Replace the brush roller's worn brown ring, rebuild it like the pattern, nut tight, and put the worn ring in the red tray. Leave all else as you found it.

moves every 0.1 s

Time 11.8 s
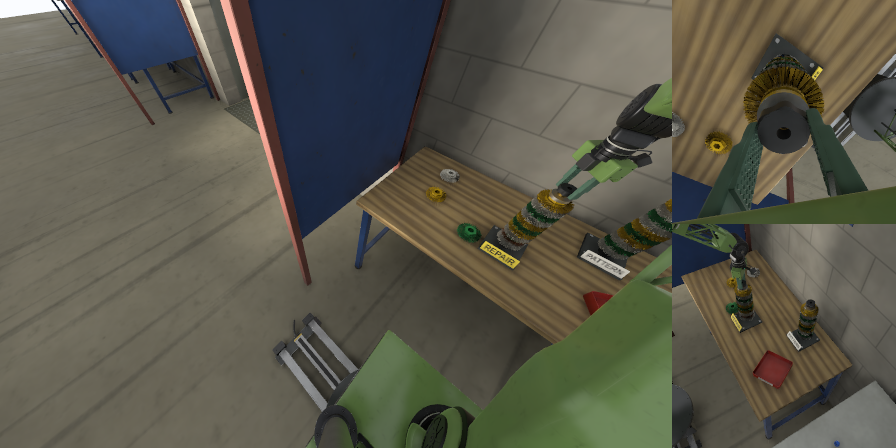C553 R671627373500600500513500401044e614493301

R501500500500458500500
R501500500500459500500
R501500500500464500500
R501500500500479500500
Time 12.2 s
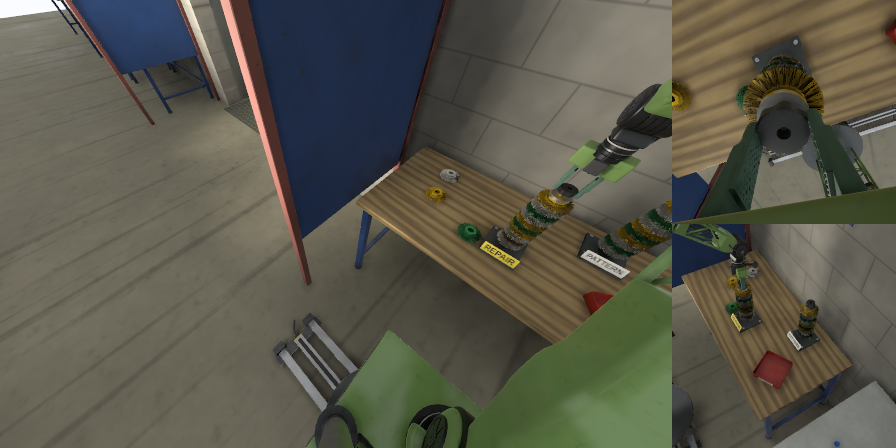C553 R671627373500600500563500423044e614493301

hold
hold
R501500500500518500511
R501500500500535500500
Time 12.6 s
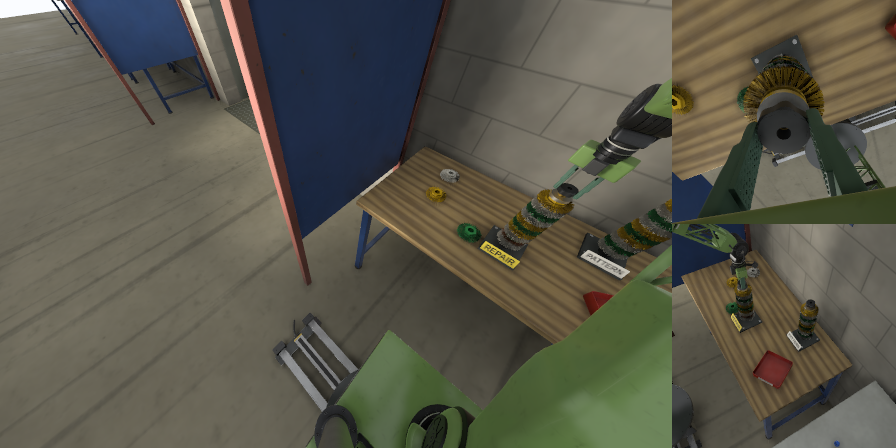C553 R671627373500600500551500414048e615493301

R501500500500542500500
R500500500500542500500
R500500500500542500500
R500500500500541500500
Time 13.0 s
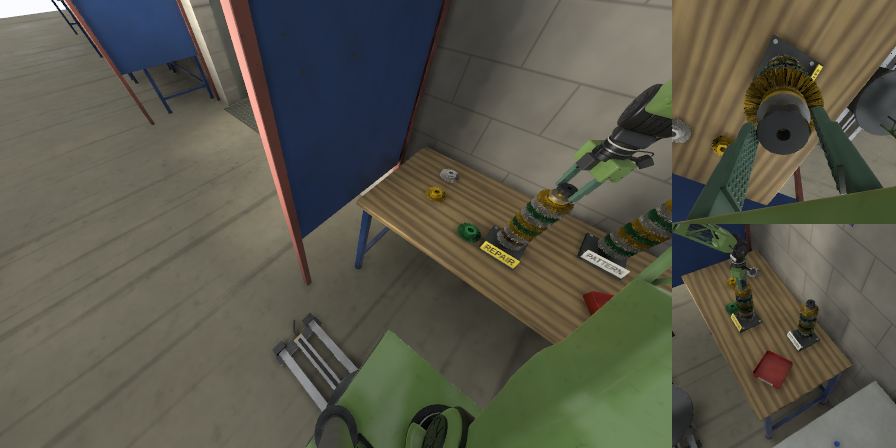C553 R671627373500600500490500400055e615493301

R500500500499541500500
R500500500499541500500
R500500500500541500500
R500500500500541500500
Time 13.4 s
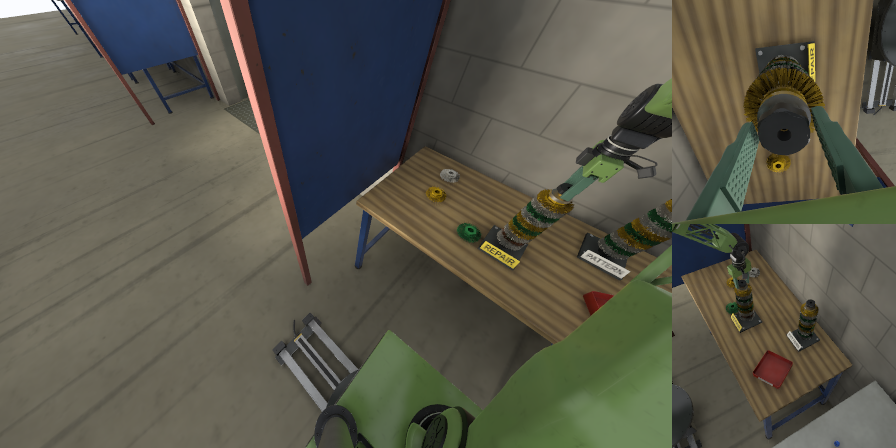C553 R671627373500600500434500425055e615493301

R500500500500542500500
R500501501500542500500
R499500500500541500500
R500500500500541500500
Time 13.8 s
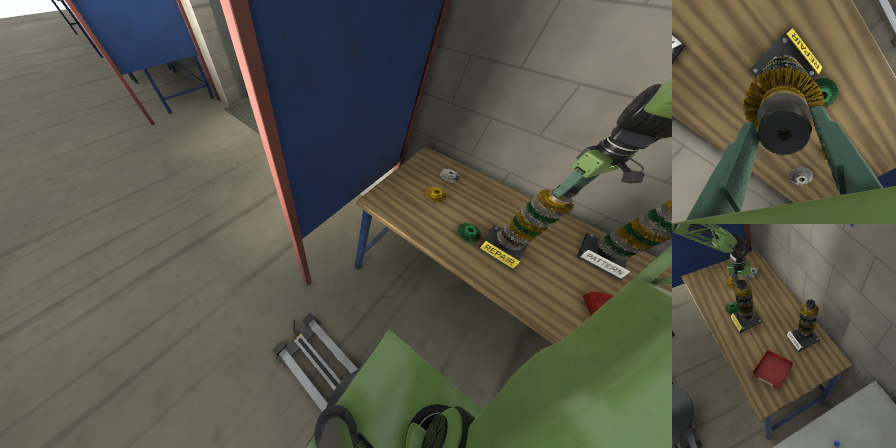C553 R671627373500600500403500477055e615493301

R500500500500541500500
R500500500500541500500
R500500500499541500500
R500500500499541500500
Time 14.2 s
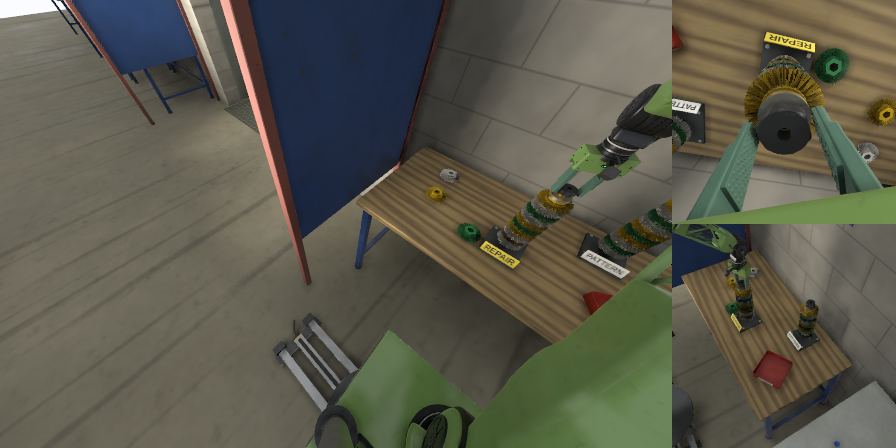C553 R671627373500600500408500538055e615493302

R500500500500542500500
R500499500500542500500
R500500500500541500500
R500501500500541500500
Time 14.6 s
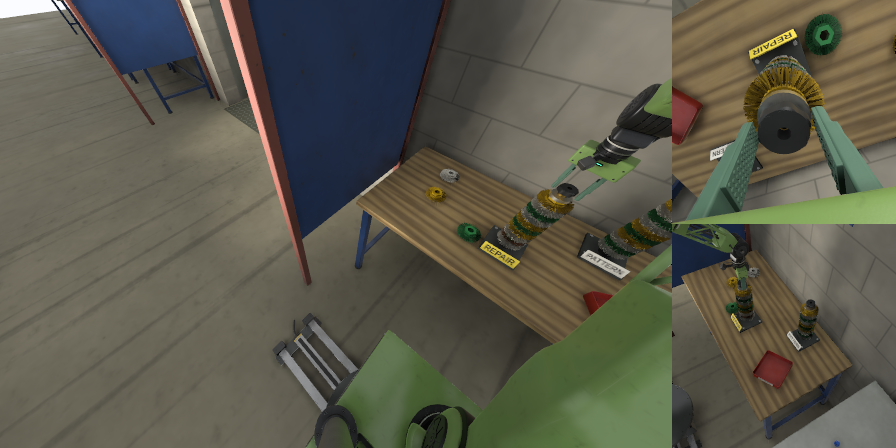C553 R671627373500600500448500585055e615493301

R500500499500541500500
R500499500500541500500
R500500500500541500500
R500500500500541500500
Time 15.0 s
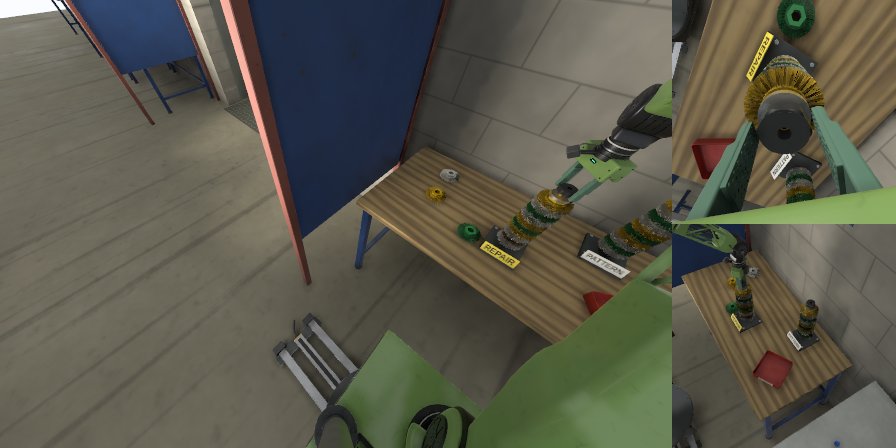C553 R671627373500600500507500600055e615493301

R500500500500542500500
R500500500500542500500
R500500500500541500500
R500500500500541500500
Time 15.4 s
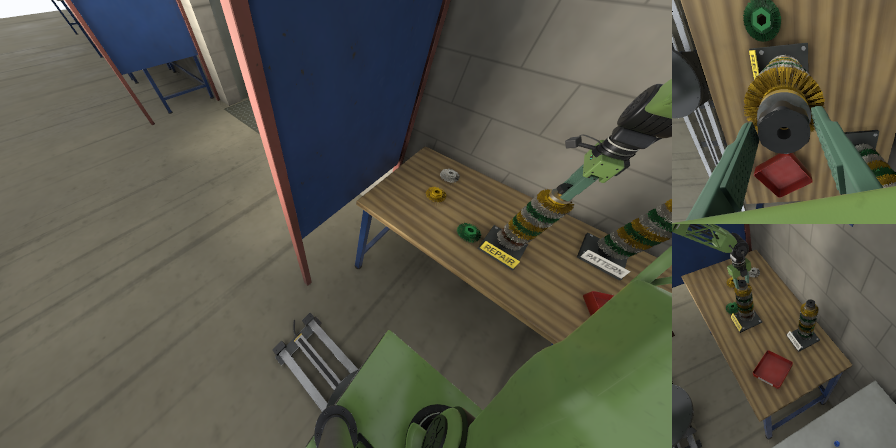C553 R671627373500600500564500577055e615493301

R500500500500541500500
R500500500499541500500
R500500500499541500500
R500500500500541499500
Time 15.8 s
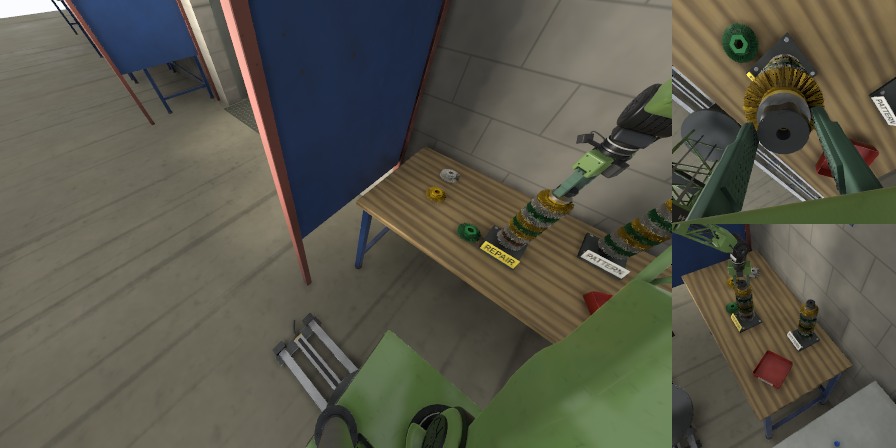C553 R671627373500600500597500525055e615493301

R500500500500541499500
R500500500500542500500
R500501500500542500500
R500500500500536500500
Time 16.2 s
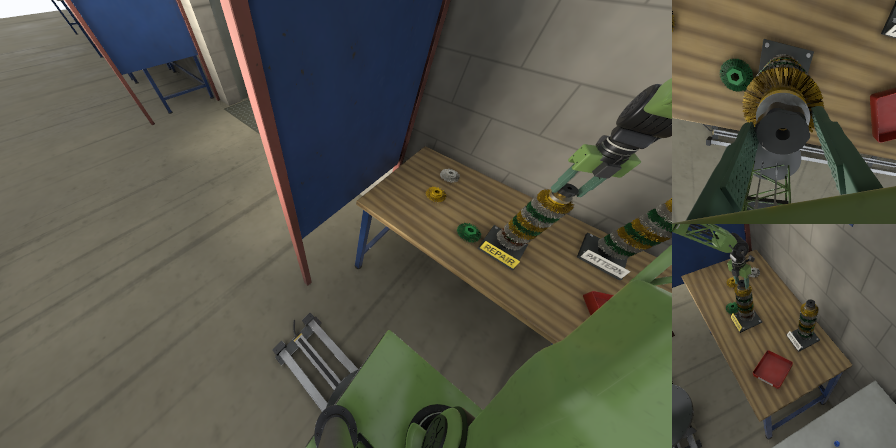C553 R671627373500600500593500464055e614493302

R500499500500520500500
R500500500500506500479
hold
R500500500500500500500
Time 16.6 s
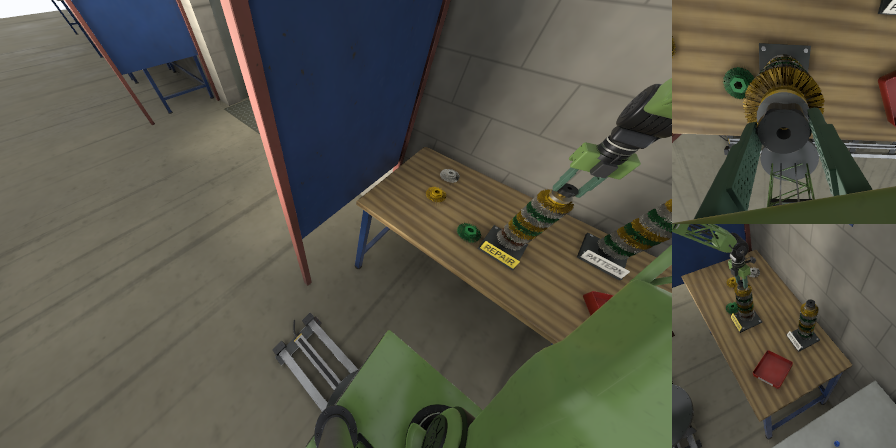C553 R671627373500600500589500454047e614493301

hold
hold
hold
R500500500500495500500
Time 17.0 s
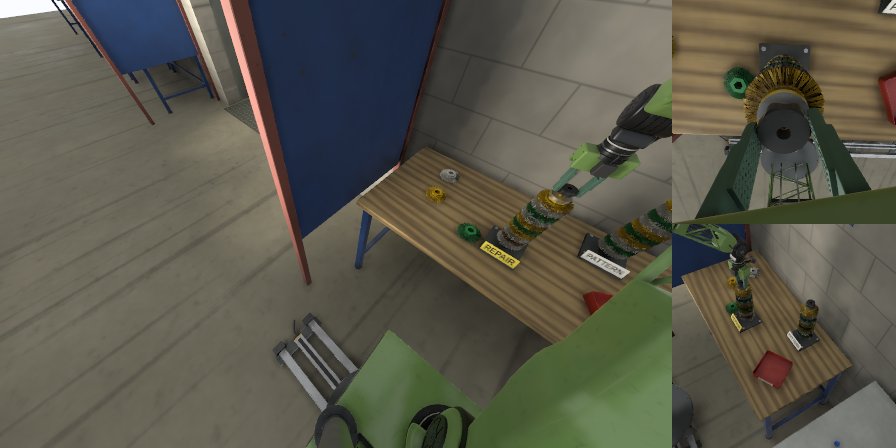C553 R671627373500600500589500454047e614493301

R500500500500479500500
R500500500500465500500
R500500500500459500500
R500500500500458500500
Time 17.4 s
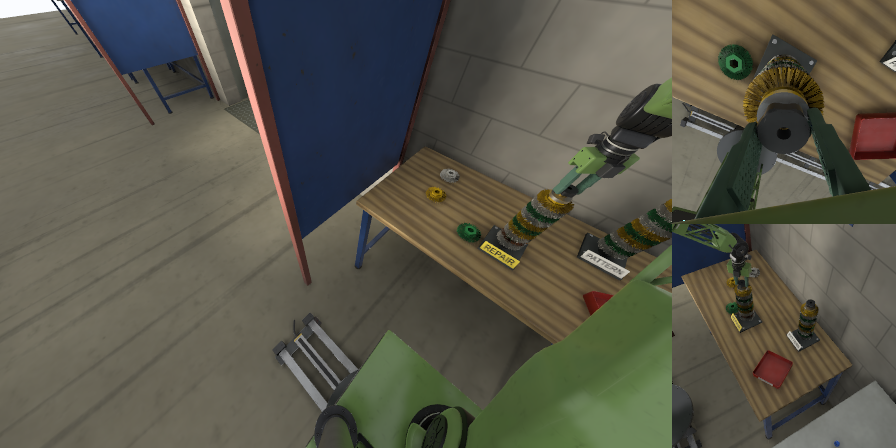C553 R671627373500600500600500504047e614493301

R500500500500459500500
R500500500500459500500
R500500500500459500500
R500500500500459500500
